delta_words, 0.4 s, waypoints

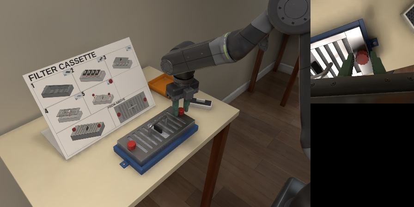R 95 573 717, 0 100 0, 85 0 52, 36. Base. Camera 1496, 0 60 80, 100 0 0

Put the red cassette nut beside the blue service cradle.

R right 0 cw 55 B500500500
